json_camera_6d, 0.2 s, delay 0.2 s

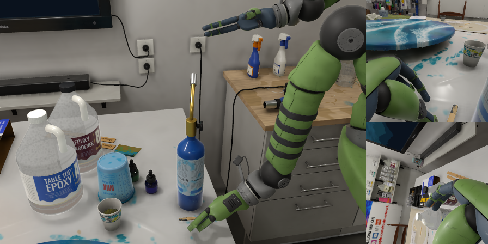R 110 -257 875, -76 32 -57, -59 3 80, 118, tips 15 -28 141, 23 110 144, 6 110 144. L 46 276 922, -49 58 65, 65 -26 72, 30, tips 17 -8 146, 15 -73 144, 6 -34 81. Camera 722, 0 -86 -50
{"right": {"position": [0.110, -0.257, 0.875], "rotation": [-0.272, -0.947, -0.168, -0.595, 0.028, 0.804], "gripper": 0.118, "thumb": [0.015, -0.028, 0.141], "index": [0.023, 0.110, 0.144], "middle": [0.006, 0.110, 0.144]}, "left": {"position": [0.046, 0.276, 0.922], "rotation": [-0.580, -0.776, 0.248, 0.649, -0.257, 0.716], "gripper": 0.030, "thumb": [0.017, -0.008, 0.146], "index": [0.015, -0.073, 0.144], "middle": [0.006, -0.034, 0.081]}}

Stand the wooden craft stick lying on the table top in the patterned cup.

{"right": {"position": [0.109, -0.256, 0.875], "rotation": [-0.272, -0.947, -0.170, -0.595, 0.027, 0.803], "gripper": 0.118, "thumb": [0.015, -0.028, 0.141], "index": [0.023, 0.110, 0.144], "middle": [0.006, 0.110, 0.144]}, "left": {"position": [0.062, 0.280, 0.922], "rotation": [-0.639, -0.738, 0.215, 0.578, -0.277, 0.768], "gripper": 0.032, "thumb": [0.009, -0.006, 0.145], "index": [0.015, -0.073, 0.144], "middle": [0.006, -0.033, 0.081]}}
